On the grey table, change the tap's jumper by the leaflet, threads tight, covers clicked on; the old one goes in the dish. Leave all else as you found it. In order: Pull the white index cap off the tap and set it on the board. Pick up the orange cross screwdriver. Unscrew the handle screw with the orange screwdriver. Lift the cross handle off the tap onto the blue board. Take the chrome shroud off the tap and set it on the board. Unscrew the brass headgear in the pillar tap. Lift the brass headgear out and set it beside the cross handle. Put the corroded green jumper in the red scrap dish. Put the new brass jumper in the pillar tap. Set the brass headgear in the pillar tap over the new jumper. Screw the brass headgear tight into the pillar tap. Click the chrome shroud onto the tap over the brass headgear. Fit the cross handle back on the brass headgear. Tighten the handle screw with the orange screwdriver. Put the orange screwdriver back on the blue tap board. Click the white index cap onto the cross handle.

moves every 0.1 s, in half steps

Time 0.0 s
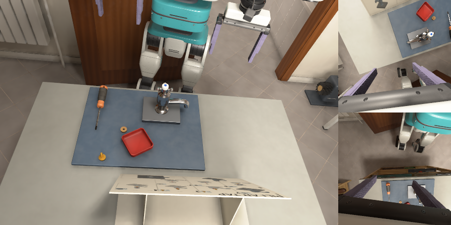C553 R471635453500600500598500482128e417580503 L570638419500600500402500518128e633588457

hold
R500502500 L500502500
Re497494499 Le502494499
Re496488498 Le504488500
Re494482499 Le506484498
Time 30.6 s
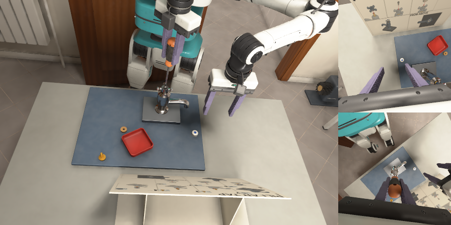C553 R517633401500600500576500435032e456561445 L561662374500600500400500499076e623591416

R498506501500390500500
R500506500500386500500e490528485
R500506500503384501500
R499506498503384501500e494524487
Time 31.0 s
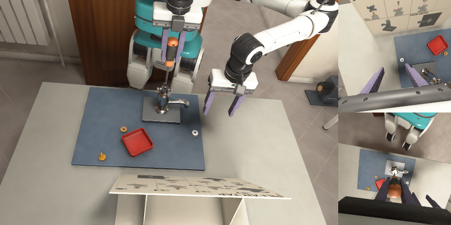C553 R517633401500600500599500515032e454567442 L561662374500600500400500499076e623591417

R498506501500386500500
R498506501500386500500
R500506500500384500500e496524491
R499506498501384502500
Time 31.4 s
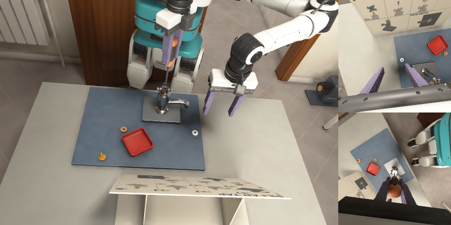C553 R516633401500600500552500585032e452571440 L561662374500600500400500499076e623591417

R499506498500386500500e496522491
R499506498500386500500
R500506500500384500500e497518492
R500506500500384500500
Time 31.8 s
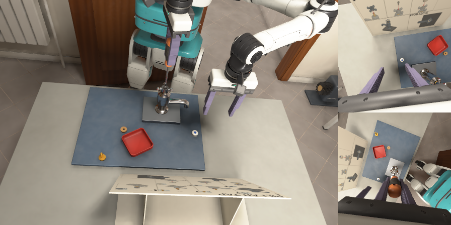C553 R516633401500600500469500595032e452575439 L561662374500600500400500499076e623591417

R500506500500384500500e498516494
R500506500500384500500
R500506500500386500500
R500506500500386500500e500514496
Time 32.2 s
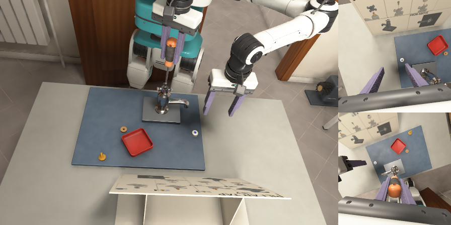C553 R516633401500600500407500537032e452579437 L561662374500600500400500499076e623591416

R500506500500384500500
R500506500500384500500
R499506498500384500500e500514496
R499506498502392499500
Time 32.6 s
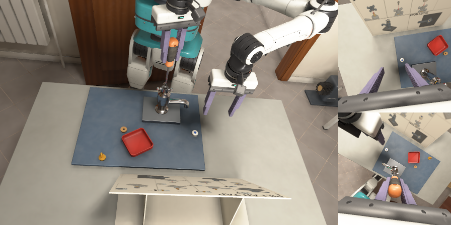C553 R516633401500600499412500452032e452581437 L561662374500600500400500499076e623591417

R500498500502434499500
R500492500500484500500
R500488500500544500500
R500490500500592500500e502484503
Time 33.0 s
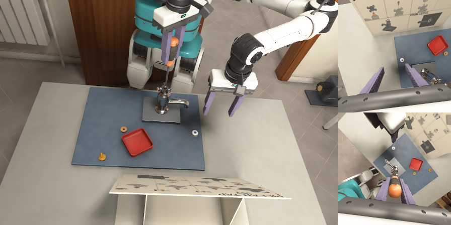C553 R516631401500600500419500441032e452582436 L561662374500600500400500499076e623591417

R500496500500610500500e500482504
R500498500500612500500
R500500500500612500500e499484506
R500500500500614500500
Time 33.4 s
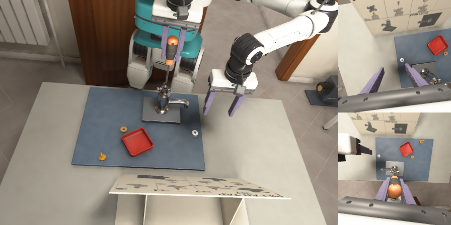C553 R517631401500600500402500522032e452578438 L561662374500600500400500499076e623591416

R498498501500614500500
R500500500500614500500e500484507
R500500500500614500500
R500500500502614499500e502482506
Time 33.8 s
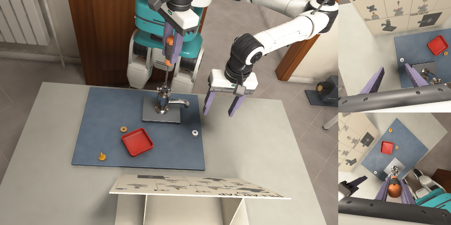C553 R516631401500600500454500589032e452575439 L561662374500600500400500499076e623591417

R500498500500612500500
R498498501500612500500
R501500502500614500500e501482509
R500500500502614499500
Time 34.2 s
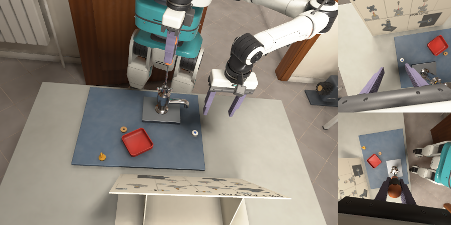C553 R516631401500600500538500592032e452571440 L561662374500600500400500499076e623591416

R500500500502614499500e506478510
R500500500500614500500
R501498502500614500500
R501498502500612500500e508476512
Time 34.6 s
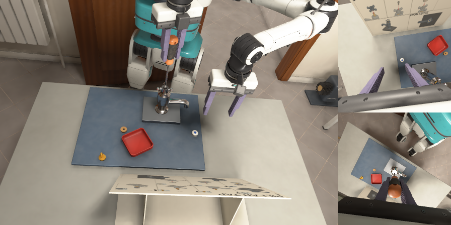C553 R516631401500600500596500530032e454567442 L561662374500600500400500499076e623591417

R500500500500612500500
R500500500500614500500e510476512
R500500500500614500500
R499498498500606500500e511478514
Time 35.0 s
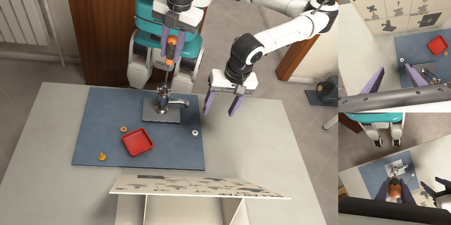C553 R516631401500600500584500446032e456561445 L561662374500600500400500499076e623591417

R499500498500566500500
R500500500
hold
R500498500499500498500
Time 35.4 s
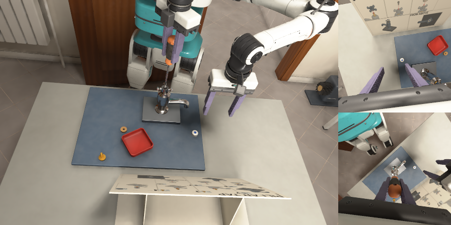C553 R516631401500600500565500424032e457560446 L561662374500600500400500499076e623591417

hold
R500500500500500500500
hold
R500504500
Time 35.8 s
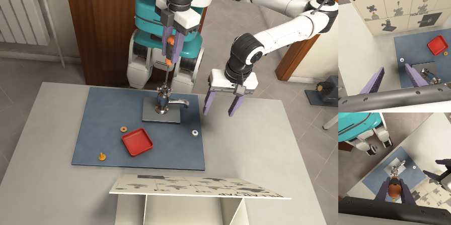C553 R516631401500600500565500424032e456560447 L561662374500600500400500499076e623591417

R500506500
R500510500
R500514500500492500500
R500510500500452500500
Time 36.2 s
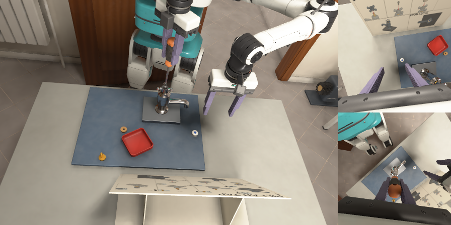C553 R516633401500600500567500426032e456560446 L561662374500600500400500499076e623591417

R498506501500410500500e490520488
R497506499500390500500
R500506500501386502500e491524487
R499506498501384502500
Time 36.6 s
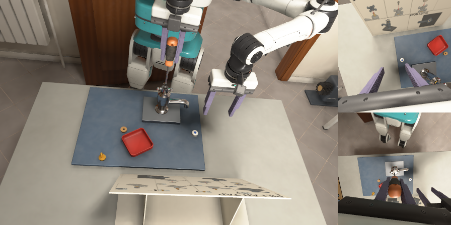C553 R516633401500600500600500492032e454565443 L561662374500600500400500499076e623591417

R499506498501384502500e494524487
R497506499500386500500
R498506501500386500500e492522491
R499506498500384500500
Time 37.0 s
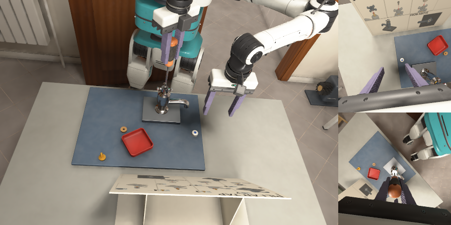C553 R516633401500600500570500571032e452570441 L561662374500600500400500499076e623591416

R499506498501384502500e495524492
R499506498500386500500
R500506500500386500500e497518492
R500506500500386500500
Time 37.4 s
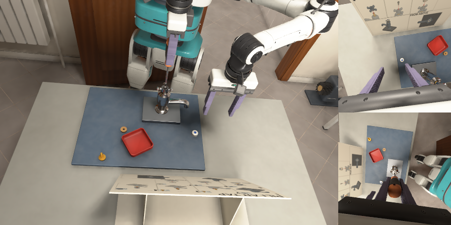C553 R516633401500600500490500600032e452574439 L561662374500600500400500499076e623591417

R500506500500384500500e498518494
R500506500500384500500
R500506500500386500500
R500506500500386500500e500512496
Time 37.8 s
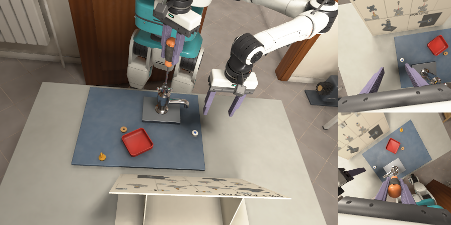C553 R516633401500600500418500557032e452578438 L561662374500600500400500499076e623591417

R500506500500384500500
R500506500500384500500
R500506500500386500500e500516496
R499506498500386500500
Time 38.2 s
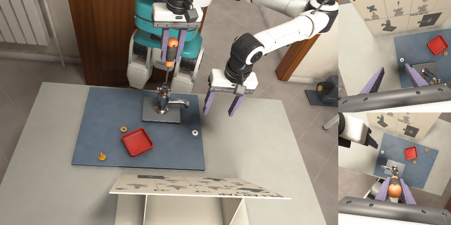C553 R516633401500600500403500474032e452580437 L561662374500600500400500499076e623591417

R499506498500392500500
R500498500500432500500
R500492500500484500500e501492502
R500490500500540500500e500484504
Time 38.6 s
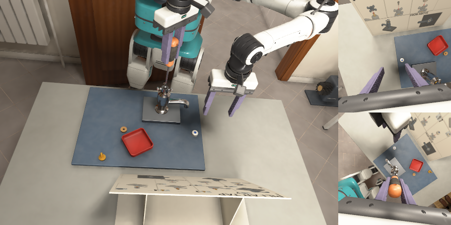C553 R517632401500600500428500431032e452582436 L561662374500600500400500499076e623591417

R498490501500584500500e500484504
R497494499500602500500e496488505
R499498498500604500500
R500500500500604500500e500486504
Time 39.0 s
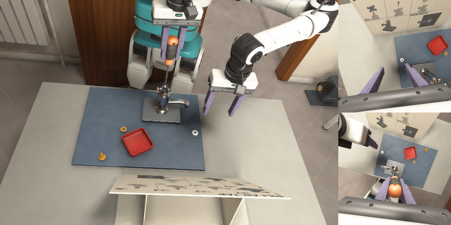C553 R516631401500600500400500495032e452579437 L561662374500600500400500499076e623591417

R500500500500606500500
R500498500500606500500
R500500500500604500500e502482506
R500500500500604500500
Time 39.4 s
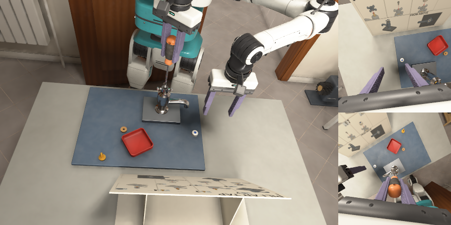C553 R516631401500600500427500569032e452576438 L561662374500600500400500499076e623591417

R500500500500606500500
R500500500500606500500e502484506
R501500502500604500500
R501498502500604500500
